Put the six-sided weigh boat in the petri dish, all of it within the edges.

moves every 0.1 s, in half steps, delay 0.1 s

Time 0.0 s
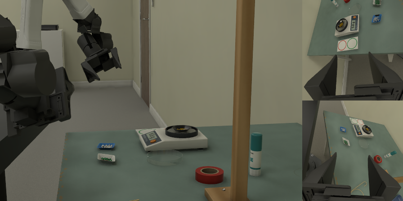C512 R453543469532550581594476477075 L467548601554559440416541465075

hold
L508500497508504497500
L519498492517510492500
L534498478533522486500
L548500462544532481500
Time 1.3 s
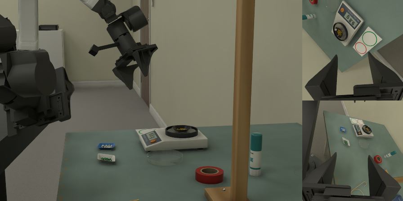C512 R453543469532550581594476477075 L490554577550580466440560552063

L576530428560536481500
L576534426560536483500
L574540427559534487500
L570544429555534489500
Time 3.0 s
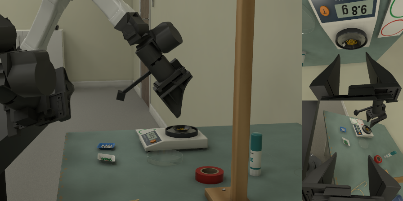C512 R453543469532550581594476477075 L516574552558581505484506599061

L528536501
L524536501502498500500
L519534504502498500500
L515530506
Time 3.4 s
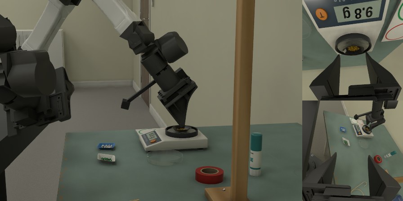C512 R453543469532550581594476477075 L519580551557582506484504599061

L509526507502498500500
L505522507
L503518508
hold
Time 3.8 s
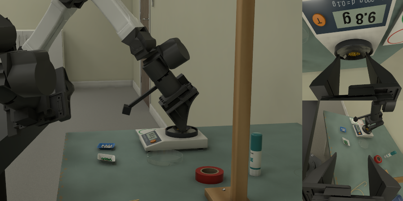C512 R453543469532550581594476477075 L519584551557582506483504599061

hold
L499514510
L499514510502498502497
L499514512
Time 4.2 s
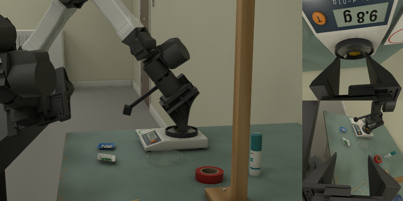C512 R453543469532550581594476477075 L519583551557582506483504598060

L498514516502498502497
L497510512
L497502504500500500497
L496500500
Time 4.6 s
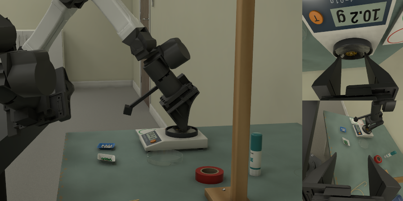C512 R453543469532550581594476477075 L520583552557582506483504598052

L498500502500500500497
hold
hold
L498496502
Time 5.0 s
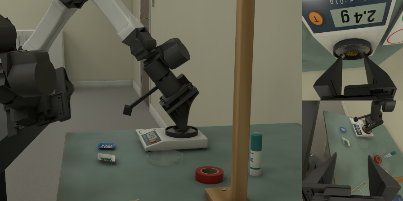C512 R453543469532550581594476477075 L519583552557582506483504598051

L495486505500502502500
L492472501500504502496
L495450491498506500509
L499434476498510496500
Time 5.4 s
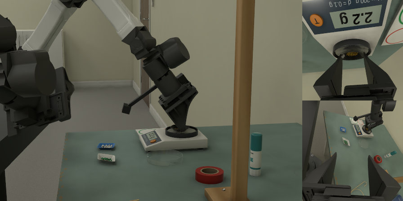C512 R453543469532550581594476477075 L518582552556583506484504599051

L493436455498520496500
L483450429497532494500
L479468410497538494500
L478486404497538492500
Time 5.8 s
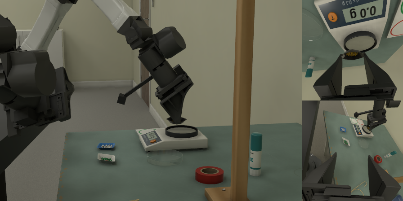C512 R453543469532550581594476477075 L515576543556583498498504600051

L476504404497538494500
L475520410498538496500
L472534419498536500500
L473544429500532502500
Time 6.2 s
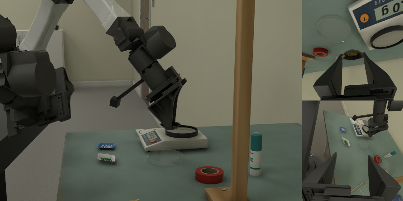C512 R453543469532550581594476477075 L510576526556581483523505597051

L479548446500524502500
L485546461500516500500
L495536476
L496526486500502498500
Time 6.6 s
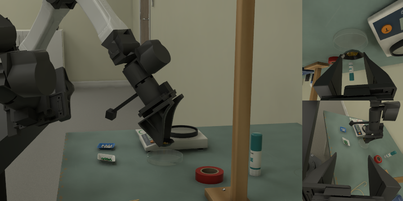C512 R453543469532550581594476477075 L506584518553582476535505594051

L495522493
L493520495500502502500
hold
hold
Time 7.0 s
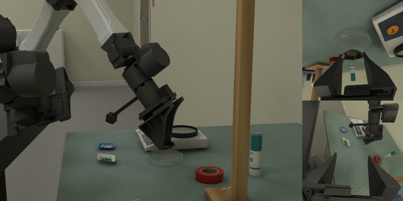C512 R453543469532550581594476477075 L506585517553581476535505594051

L496522500
L498530504500502502500
L497538504
L497540506
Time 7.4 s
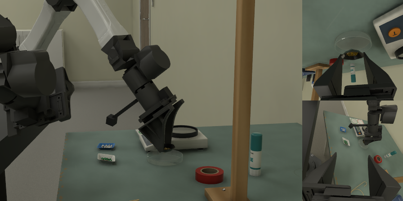C512 R453543469532550581594476477075 L507587517553581475535505593051

L497540506
L497538506
L497536508
L497532508
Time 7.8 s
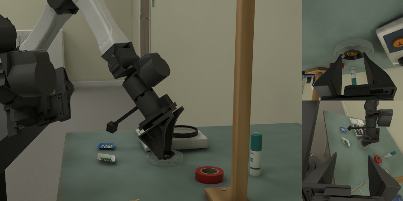C512 R453543469532550581594476477075 L507592517553581475535505593051

L497528506
hold
L495522507
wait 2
L497512504500500502510
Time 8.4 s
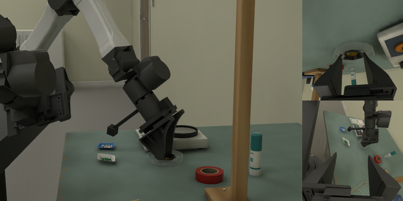C512 R453543469532550581594476477075 L507593517554580475535505593051

L500502502500500500509
L500502502
L502500502
L502488502
L500474502
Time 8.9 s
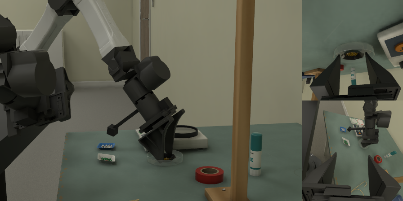C512 R453543469532550581594476477075 L507593517554580475535505593060

L497456504
L493436505500498498515
L487416508
L477408511
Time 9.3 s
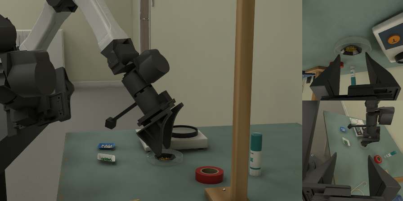C512 R453543469532550581594476477075 L505587518553581476535505594071

L467416514500498500500
L462432517
L463454514
L471468512
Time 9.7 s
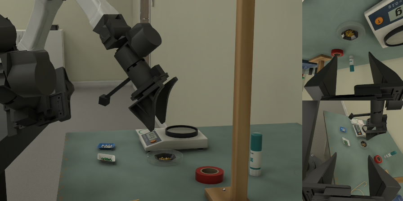C512 R453543469532550581594476477075 L501572520554580475535505594075

L481480508
hold
hold
hold
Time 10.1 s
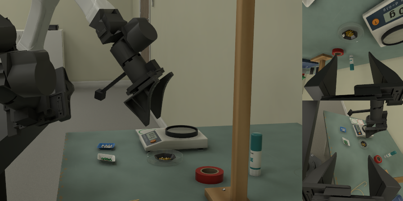C512 R453543469532550581594476477075 L499570521554581476535505594075

hold
hold
hold
hold
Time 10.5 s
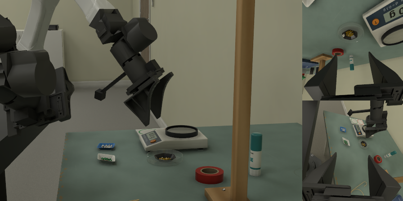C512 R453543469532550581594476477075 L499570521553581476535505594075

hold
hold
hold
hold
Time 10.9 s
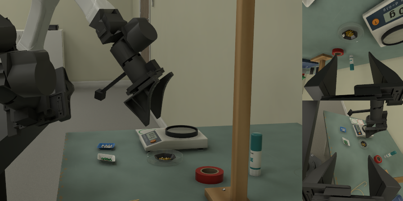C512 R453543469532550581594476477075 L499570521553581476535505594075

done
